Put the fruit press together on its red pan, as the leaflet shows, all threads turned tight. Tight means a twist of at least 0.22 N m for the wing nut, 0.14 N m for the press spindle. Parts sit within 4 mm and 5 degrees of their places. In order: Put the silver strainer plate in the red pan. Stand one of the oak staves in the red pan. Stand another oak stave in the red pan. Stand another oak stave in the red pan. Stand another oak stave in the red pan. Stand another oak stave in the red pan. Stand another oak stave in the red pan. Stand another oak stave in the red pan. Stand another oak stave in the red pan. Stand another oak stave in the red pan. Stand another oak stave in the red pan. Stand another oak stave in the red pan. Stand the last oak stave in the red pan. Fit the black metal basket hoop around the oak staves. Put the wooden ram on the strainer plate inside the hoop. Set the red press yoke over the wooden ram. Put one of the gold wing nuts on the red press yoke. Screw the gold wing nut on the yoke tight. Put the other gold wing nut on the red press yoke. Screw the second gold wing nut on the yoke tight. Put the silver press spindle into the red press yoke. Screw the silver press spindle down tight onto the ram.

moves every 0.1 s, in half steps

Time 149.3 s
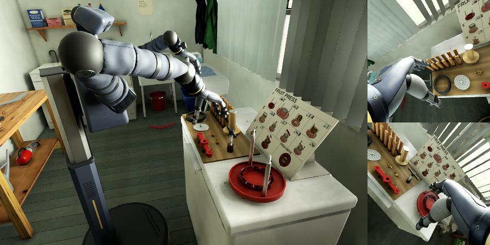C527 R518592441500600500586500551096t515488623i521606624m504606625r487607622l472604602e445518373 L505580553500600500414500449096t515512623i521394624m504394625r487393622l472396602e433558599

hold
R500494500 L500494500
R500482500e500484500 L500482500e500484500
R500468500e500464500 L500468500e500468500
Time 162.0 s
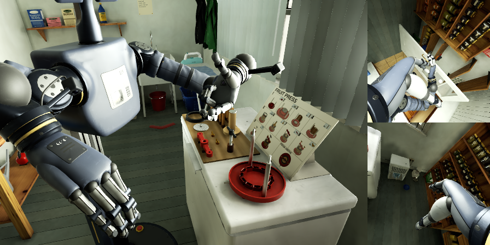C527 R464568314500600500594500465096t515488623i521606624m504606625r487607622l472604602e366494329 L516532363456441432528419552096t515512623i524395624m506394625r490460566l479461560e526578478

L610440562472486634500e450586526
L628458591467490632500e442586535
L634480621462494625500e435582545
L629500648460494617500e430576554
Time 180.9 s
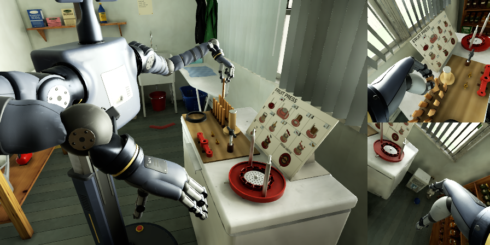C527 R490582326500600500599500517096t515488623i521606624m504606625r487607622l472604602e391516301 L553594555482593467411499545005t516464624i523444625m507445625r490458556l478458551e470571557

L534512395497528499500
L534512395499528498500
L535510393500528500500
L535510393498528501500
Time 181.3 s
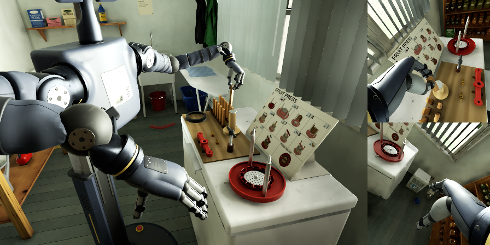C527 R489582326500600500599500517096t515488623i521606624m504606625r487607622l472604602e391516301 L560596532475593472423498564005t516464624i523444625m507445625r490458556l478458551e478568556

L535512399497528499500e552482484
L534510406499528498500e555498475
L532510407499526498500
L533512400497528499500
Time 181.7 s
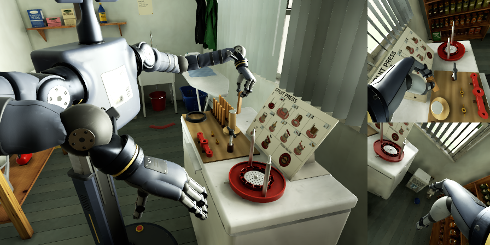C527 R489583326500600500599500517096t515488623i521606624m504606625r487607622l472604602e391516301 L566598514470593478436498577005t516464624i523444625m507445625r490458556l478458551e490567551

L536510395497530499500e575532434
L536510395499532498500t500485495r500499499e575524428
L534510395499532498500
L532510394499532498500
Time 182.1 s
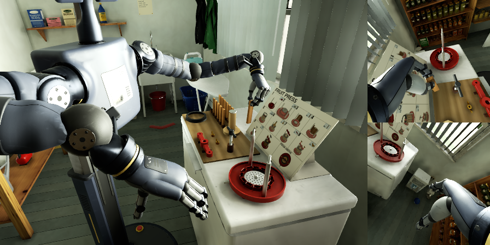C527 R490583326500600500599500517096t515488623i521606624m504606625r487607622l472604602e391516301 L574601491466593484457499590005t515464624i523444625m507445625r490457556l478458551e507573535

L529510393500534500500
L527514394500534500500
L521518394499534498500
L513524394499534498500
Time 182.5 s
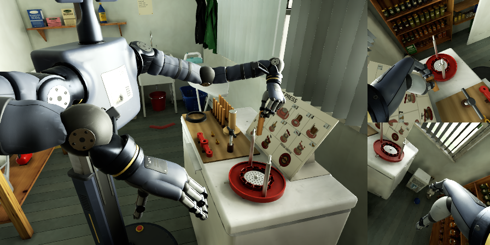C527 R490583326500600500599500517096t515488623i521606624m504606625r487607622l472604602e391516301 L580604468463593494483499598005t515464624i523444625m507445625r490457556l478458551e522573513

L499530397500534500500
L480540403500534500500
L465546415499530498500
L456550426499526498500i499506498m498509495
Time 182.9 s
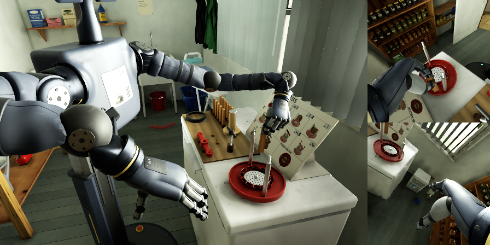C527 R490583325500600500599500517096t515488623i521606624m504606625r487607622l472604602e391516301 L575614444463593504511499599005t515464624i523444625m507445625r490457556l478458551e527574495

L459548442500522500500
L474544467500514500500
L489532487
L497518497
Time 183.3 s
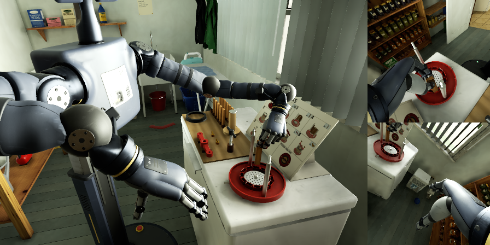C527 R490583326500600500599500517096t515488623i521606624m504606625r487607622l472604602e391516301 L570623438463593508520499598005t515464624i523443625m505445625r490457556l478458551e525579490

hold
hold
hold
L498500501500502500500
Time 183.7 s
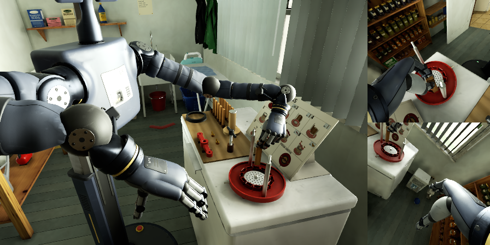C527 R490583326500600500599500517096t515488623i521606624m504606625r487607622l472604602e391516301 L570623438464593508520499598005t515464624i523443625m505445625r490457556l478458551e525579489

L498506501498506501500
L498510501495510504500
L498510501495508504500
L498510501498504501500
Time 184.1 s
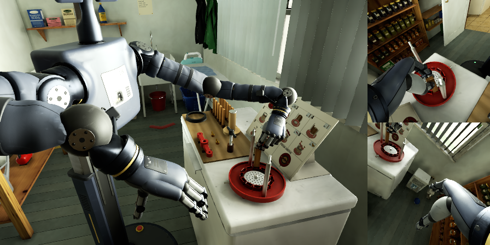C527 R490583326500600500599500517096t515488623i521606624m504606625r487607622l472604602e391516301 L570625438462592507525503597005t515464624i523443625m505445625r490457556l478458551e526578487

L498510501t499485495i499507497
L498510501
L500510500
L500512500
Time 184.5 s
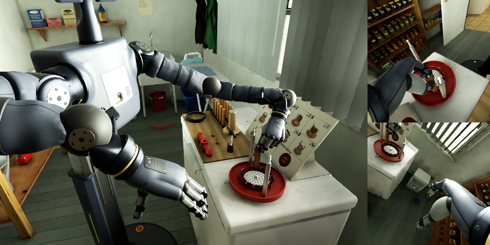C527 R489583326500600500599500517096t515488623i521606624m504606625r487607622l472604602e391516301 L569627438462592508525502597005t515465624i524444625m505445625r490457556l478458551e525579486

L500512500
L500512500
L500510500
L500508500
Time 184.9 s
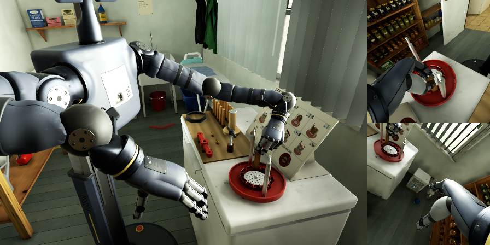C527 R490583326500600500599500517096t515488623i521606624m504606625r487607622l472604602e391516301 L570630438463592508525502597005t515465624i524444625m505445625r490457556l478458551e525579485

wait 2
Lt500488496i499505498m500506497
L500502500t500496499i500502500m500502499
Lt500501500i500499500m500499500
L500500500t500502500i500498500m500498500
L500498500t500503500i500497500m500497500
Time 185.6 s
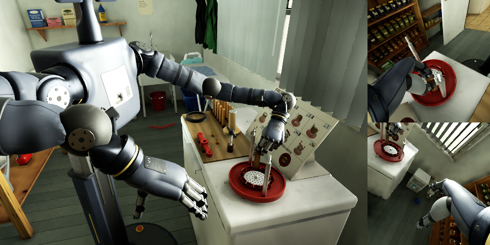C527 R489583326500600500599500517096t515488623i521606624m504606625r487607622l472604602e391516301 L570630438463592508525502597009t515467625i524442625m505443625r490457556l478458551e525579485

L500494500t500504500i500496500m500496500
L501478502t500506500i500493500m500492500r500501504l500502504
L501458504500498500500i500494500m501493500r500501503l500501503
L510436516500488500500m501495500r500502507l501502506e504486537
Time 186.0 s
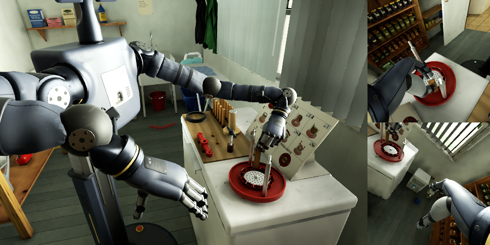C527 R490583326500600500599500517096t515488623i521606624m504606625r487607622l472604602e391516301 L570623438462592507523502597022t515472625i524435625m506435625r490458559l478460553e525579487

L519420530502478499500i500498500r500501504l501501503
L522420545502470499500m500499500l500500502
L517430557502466499500r500500502l500500502
L507448570502464499500r500500502
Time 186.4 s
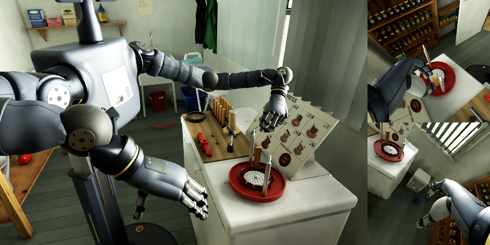C527 R490583326500600500599500517096t515488623i521606624m504606625r487607622l472604602e391516301 L574607449463593500500500600024t515473625i524434625m506434625r490459563l478460557e525576500

L495466578502464499500r500500502
L484482588502466499500r500500502l501500502
L476490597502466499500
L473496600502466499500
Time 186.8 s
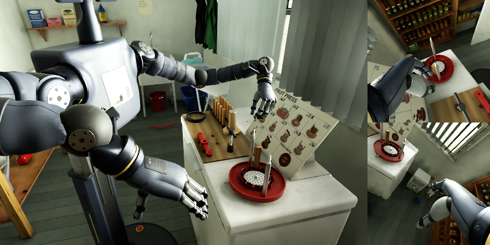C527 R490583326500600500599500517096t515488623i521606624m504606625r487607622l472604602e391516301 L570603469465593491473499596024t515473625i524434625m506434625r490459565l479461559e515578521

L473498600502466499500
L471500601502464499500e423480598
L471500601502464499500e420466595
L473498594502468499500
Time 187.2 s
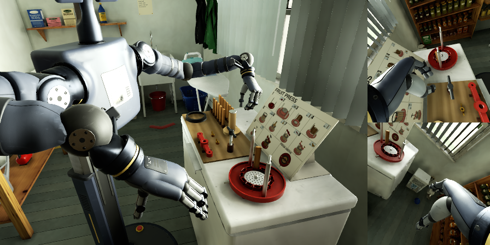C527 R490583326500600500599500517096t515488623i521606624m504606625r487607622l472604602e391516301 L564603491469594484448498585024t515473625i524434625m506434625r490459566l479461559e498574543

L475498587502472499500
L477502582502472499500e433468550
L480506579502472499500e435498533
L478510579502472499500e435520520
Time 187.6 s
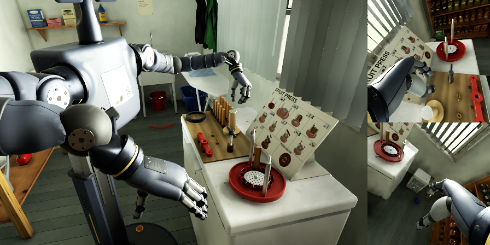C527 R489583326500600500599500517096t515488623i521606624m504606625r487607622l472604602e391516301 L560603509475594478430498572024t515473625i524434625m506434625r490459566l479461559e482568554

L477514588502470499500
L477518599504466499500
L473524602504464499500
L473526600504466501500
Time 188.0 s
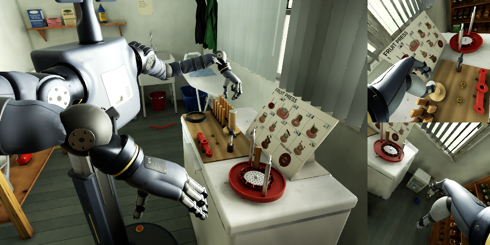C527 R489582326500600500599500517096t515488623i521606624m504606625r487607622l472604602e391516301 L554607530483595474414498551024t515473625i524434625m506434625r490459566l479461559e468577556

L475528599503466501500
L479530598502464499500
L479532598504464499500
L477532599504466499500e463512498
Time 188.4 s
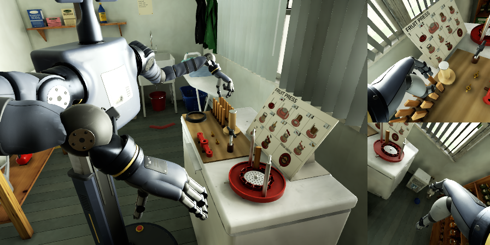C527 R490583326500600500599500517096t515488623i521606624m504606625r487607622l472604602e391516301 L550613552491596472403498526024t515473625i524434625m506434625r490459566l479461559e458582554

L476532597502466499500
L476530597502464499500
L478530596504464499500
L477530594504466501500
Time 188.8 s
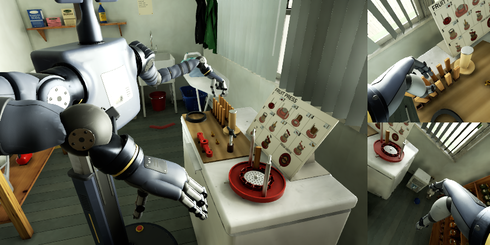C527 R489582326500600500599500517096t515488623i521606624m504606625r487607622l472604602e391516301 L545620573499596472400499499024t515473625i524434625m506434625r490459566l479461559e452585553

L480528589504468499500
L483526580504470499500
L488526553502480499500
L494524525502490499500
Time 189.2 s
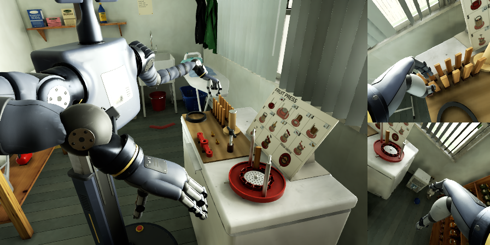C527 R489582326500600500599500517096t515488623i521606624m504606625r487607622l472604602e391516301 L541626588505596474402500481024t515473625i524434625m506434625r490459566l479461559e451586553

L499516509
hold
hold
hold
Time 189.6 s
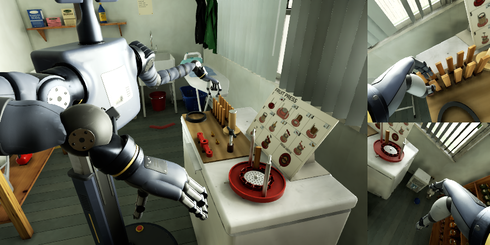C527 R490583326500600500599500517096t515488623i521606624m504606625r487607622l472604602e391516301 L541627589505597475402500480024t515473625i524434625m506434625r490459566l479461559e451586552

L500516500t500494500i500504500m500504500
L500532500
L500536500t500494500i500504500m500504500
L500530500t500495500i500504500m500505500
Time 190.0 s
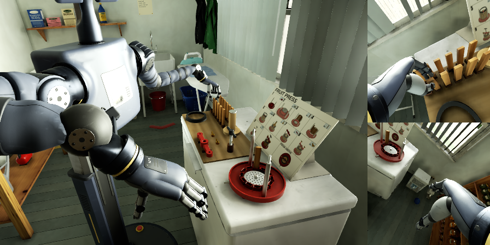C527 R490583326500600500599500517096t515488623i521606624m504606625r487607622l472604602e391516301 L541633589505597475402500480015t515468625i524438625m506438625r490459566l479461559e452588551

L500518500t500495500i500504500
Lt500495500i500504500m500505500
Lt500495500i500504500m500505500
Lt500497499i500501500m500501500
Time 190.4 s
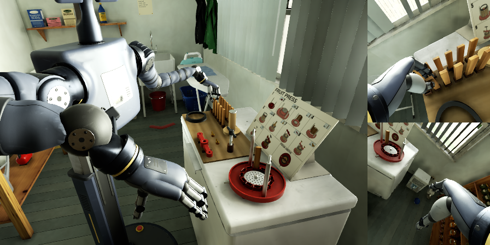C527 R489583326500600500599500517096t515488623i521606624m504606625r487607622l472604602e391516301 L541635589505597475402500480007t515464625i524441626m506442626r490459566l479461559e452589551

Lt501491497i499503499m500503498r500500499l500500499
Lt502485494i498505498m500505497r500500497l500500497
Lt502483494i498507497m500507496
Li499508497m499508496r500500497
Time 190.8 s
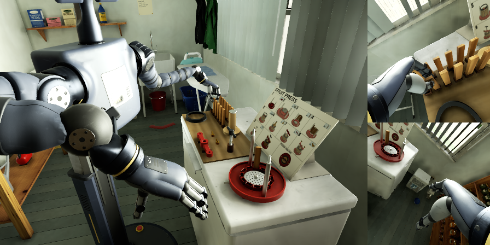C527 R490583326500600500599500517096t515488623i521606624m504606625r487607622l472604602e391516301 L541635589505597475402500480005t515462624i523441625m506442625r490459563l479461557e452589551

L499496498r500500497l501499498
L499478498l501499498
L497456497498502501500m500508497r500500497l501499498
L482438485500508500500l500500498e475478513
